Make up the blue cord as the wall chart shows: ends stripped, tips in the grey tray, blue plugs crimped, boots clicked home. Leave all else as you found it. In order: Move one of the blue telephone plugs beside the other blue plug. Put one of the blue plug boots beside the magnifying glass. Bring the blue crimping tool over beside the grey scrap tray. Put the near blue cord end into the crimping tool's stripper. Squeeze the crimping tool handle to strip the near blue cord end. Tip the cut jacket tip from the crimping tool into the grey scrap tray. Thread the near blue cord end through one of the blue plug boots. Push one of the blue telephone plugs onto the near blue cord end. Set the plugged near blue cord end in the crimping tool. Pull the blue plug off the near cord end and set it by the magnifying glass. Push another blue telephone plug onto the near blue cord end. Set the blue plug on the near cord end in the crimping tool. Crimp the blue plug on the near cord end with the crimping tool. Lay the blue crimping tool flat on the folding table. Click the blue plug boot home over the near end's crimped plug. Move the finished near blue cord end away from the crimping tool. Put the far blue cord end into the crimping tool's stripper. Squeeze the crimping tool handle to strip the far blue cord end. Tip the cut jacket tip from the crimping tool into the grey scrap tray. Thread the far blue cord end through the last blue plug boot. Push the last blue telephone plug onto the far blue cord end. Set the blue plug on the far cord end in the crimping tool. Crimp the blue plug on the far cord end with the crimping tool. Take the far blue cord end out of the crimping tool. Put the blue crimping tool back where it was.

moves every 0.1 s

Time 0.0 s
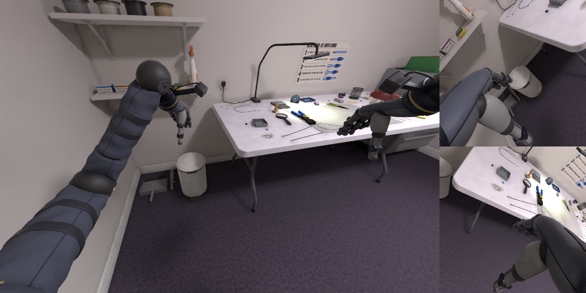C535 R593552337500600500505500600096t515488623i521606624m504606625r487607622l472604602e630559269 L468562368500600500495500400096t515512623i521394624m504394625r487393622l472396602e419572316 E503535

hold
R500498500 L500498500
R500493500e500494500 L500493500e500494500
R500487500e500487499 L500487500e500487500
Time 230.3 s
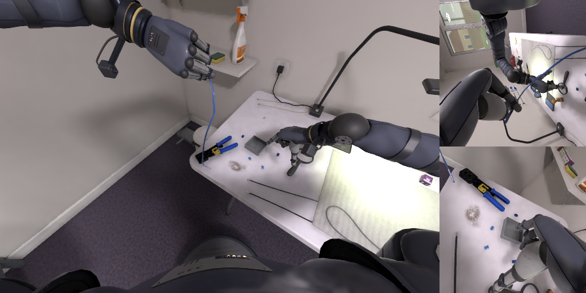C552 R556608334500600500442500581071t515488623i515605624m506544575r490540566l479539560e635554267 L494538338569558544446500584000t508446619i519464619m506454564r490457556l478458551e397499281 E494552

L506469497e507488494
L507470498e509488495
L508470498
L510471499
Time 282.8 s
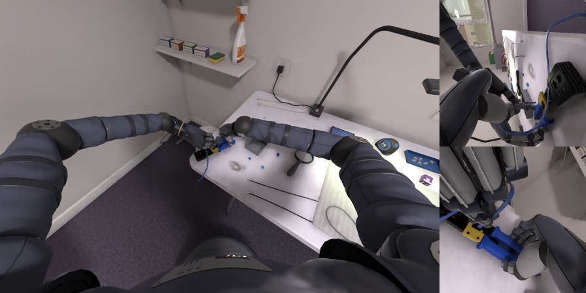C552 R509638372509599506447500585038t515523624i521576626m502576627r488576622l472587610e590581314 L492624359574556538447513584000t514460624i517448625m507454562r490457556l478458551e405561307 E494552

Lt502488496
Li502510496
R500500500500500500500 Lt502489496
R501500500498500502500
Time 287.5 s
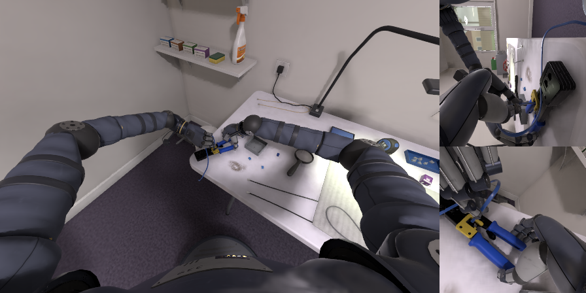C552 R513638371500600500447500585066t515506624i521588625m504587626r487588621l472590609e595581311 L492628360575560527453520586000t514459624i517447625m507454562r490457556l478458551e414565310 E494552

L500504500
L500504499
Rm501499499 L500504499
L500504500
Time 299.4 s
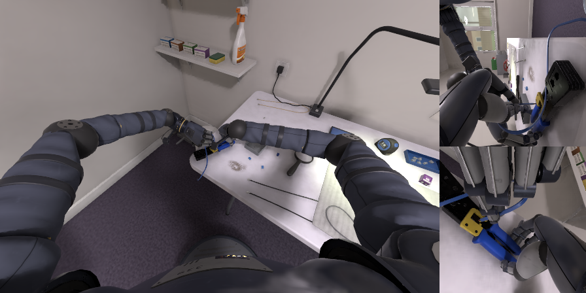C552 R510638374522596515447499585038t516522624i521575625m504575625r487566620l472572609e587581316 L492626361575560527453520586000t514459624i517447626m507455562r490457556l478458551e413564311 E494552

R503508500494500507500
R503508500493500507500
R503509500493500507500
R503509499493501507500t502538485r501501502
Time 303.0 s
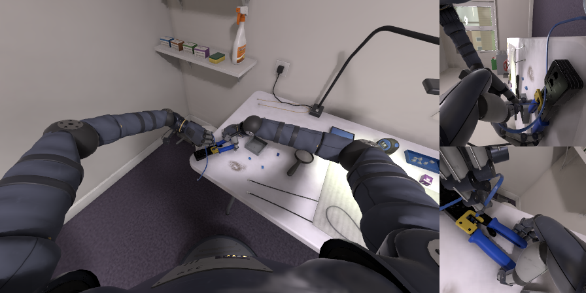C552 R513640371500600500446500584072t515503624i521591625m504591625r488591622l472593608e595581311 L492626361575560527453520586000t514459624i517447626m507455562r490457556l478458551e414564310 E494552

R500496499
R500493499m501498500e502493502
R500490500
R500486500
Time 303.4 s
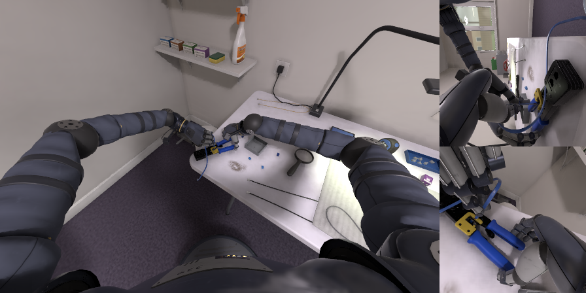C552 R513637371500600499446501584071t515503624i521590625m504589625r488591622l472593608e596579311 L492626361575560527453520586000t514459624i517447626m507455562r490457556l478458551e414564310 E494552

R500482500m500501500
R500480500
R500484500m499502500
R500492500
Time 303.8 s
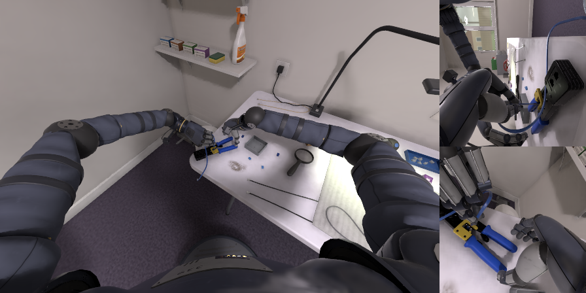C552 R513630371500600499446501584071t515503624i521590625m504590625r488591622l472593608e597576312 L492626361575560527453520586000t514459624i517447626m507455562r490457556l478458551e414564310 E494552

hold
hold
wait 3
R500501500
hold
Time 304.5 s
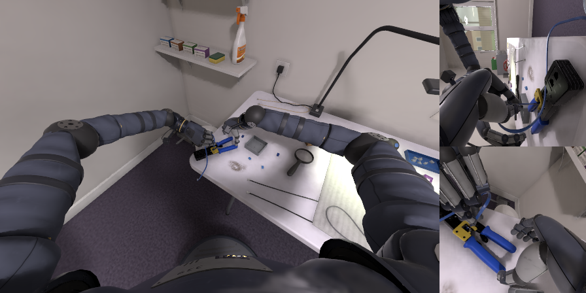C552 R513629371500600499446501584072t515503624i521590625m504590625r488591622l472593608e597576312 L492626361575560527453520586000t514459624i517447626m507455562r490457556l478458551e414564310 E494552

hold
hold
Rt500499501i500501500m500502500r500502500l500501500 L500493500494495499500
L500487500489489497500
Rr500501500 L499484499487487496500
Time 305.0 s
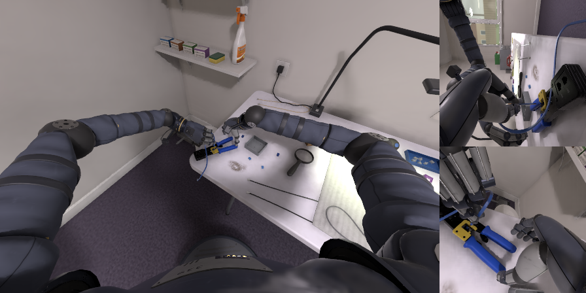C552 R513629371500600499446501584074t514502625i521591625m504592625r488592622l472592608e597576312 L492623361574561528447528580000t514459624i517447626m507455562r490457556l478458551e411563309 E494552

Ri500501500 L499484499487487496500
L499484500487486497500e484492494
L498485500487486497500e483491492
L498485499487487496500e484492492
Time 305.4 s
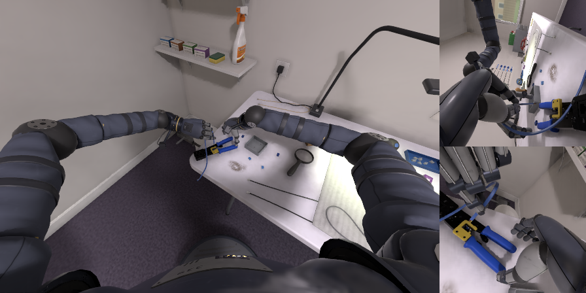C552 R513630371500600499446501584074t514502625i521592625m504592625r488592622l472592608e597576312 L491617361571563530434545560000t514459624i517447626m507455562r490457556l478458551e403560306 E494552

L498485499487487496500e483494490
L497485500487487497500
L497485500488487497500
L496485499488486496500
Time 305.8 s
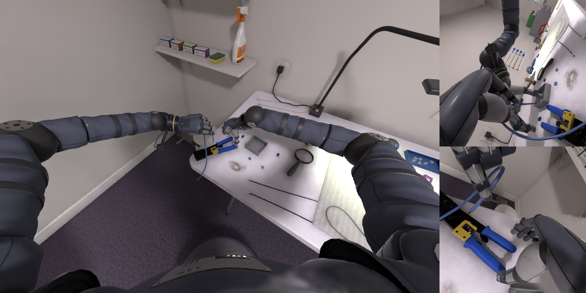C552 R513630371500600499446501584074t514502625i521592625m504592625r488592622l472592608e597576312 L490611361568566532427558536000t514459624i517447626m507455562r490457556l478458551e397557302 E494552

L495485499487486496500
L495485499487487496500
L495486499487487497500
L494486499487487497500
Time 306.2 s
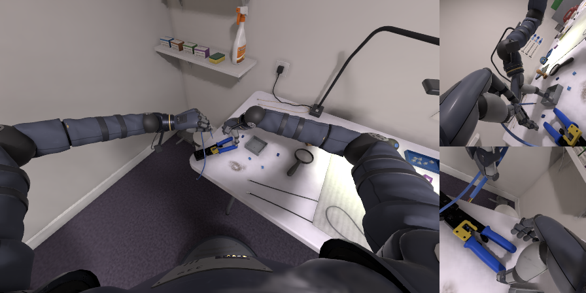C552 R513630371500600499446501584074t514502625i521592625m504592625r488592622l472592608e597576312 L488604360565569532426567508000t514459624i517447626m507455562r490457556l478458551e390555297 E494552

L493486499488487496500
L492487500488487496500
L492488499487486497500
L492487499487486497500
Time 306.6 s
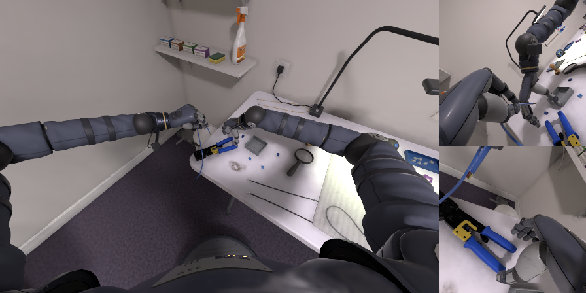C552 R513630371500600499446501584074t514502625i521592625m504592625r488592622l472592608e597576312 L485599360562572532431569480000t514459624i517447626m507455562r490457556l478458551e384553292 E494552

L491488499487487497500
L489489499488487497500
L489490499488487497500
L488491499487487496500
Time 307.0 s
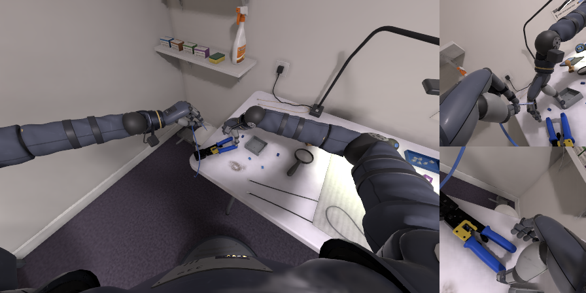C552 R513630371500600499446501584074t514502625i521592625m504592625r488592622l472592608e597576312 L480594360560575530441566454000t514459624i517447626m507455562r490457556l478458551e379552286 E494552

L488491499487487496500
L487492498487486497500
L487493498487486497500
L486495498487487497500
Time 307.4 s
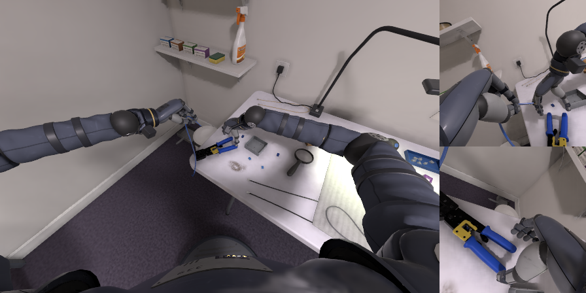C552 R513630371500600499446501584074t514502625i521592625m504592625r488592622l472592608e597576312 L474591359558577527456557431000t514459624i517447626m507455562r490457556l478458551e375553280 E494552

L486496498487487497500
L487496498488487497500
L486497498488487497500
L485498498487487497500
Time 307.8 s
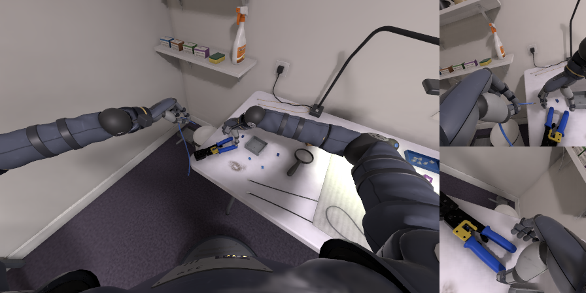C552 R513630371500600499446501584074t514502625i521592625m504592625r488592622l472592608e597576312 L468589358557579523474544414000t514459624i517447626m507455562r490457556l478458551e372554276 E494552

R499499499 L485499497487487497500
R491497495500502500500 L486500497487486497500
R482495491500504500500 L486501497487486497500
R477494488500504500500 L486502497487487497500
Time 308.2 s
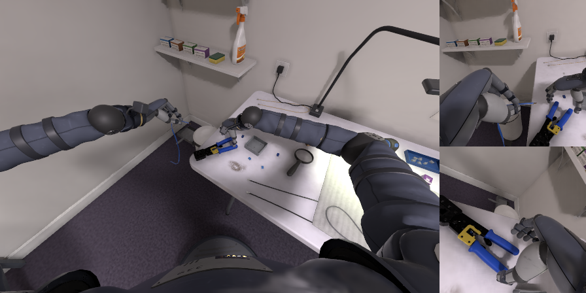C552 R509629369500600499449501586074t514502625i521592625m504592625r488592622l472592608e594577313 L462589357556580519495526404000t514459624i517447626m507455562r490457556l478458551e370553273 E494552

R477494488500504500500 L486502497487487497500
R478495489501504500500 L486503497487487497500
R479496489501504500500 L486504497487487497500
R479496489500504500500e484501507 L486505496487487497500
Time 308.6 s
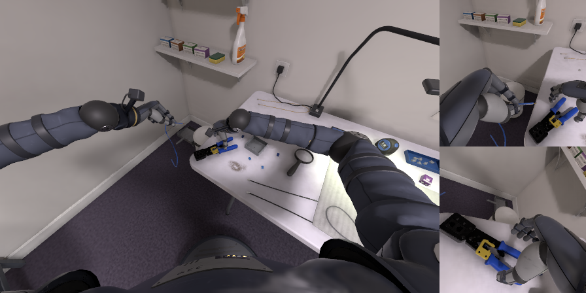C552 R499626364500600500454500589074t515502625i521592625m504592625r488592622l472592608e588579316 L455591355557581514516506401000t514459624i517447626m507455562r490457556l478458551e370552272 E494552

R480497490500503500500e484500507 L487505496487487497500
R487500494500502500500 L487505496487486497500
R495503497 L488506496487486497500
R499504499 L488507496487487497500
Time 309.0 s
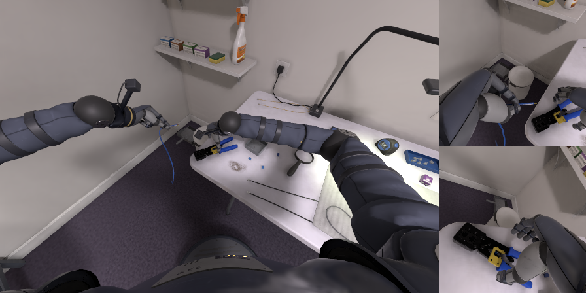C552 R494626361500600499457501590074t515502625i521592625m504592625r488592622l472592608e583579318 L450593353559580511536486408000t514459624i517447626m507455562r490457556l478458551e369551271 E494552

R500504499 L489507496488488497500
L493504497493493498500
R499500500 L498502499
L500500500499500501500
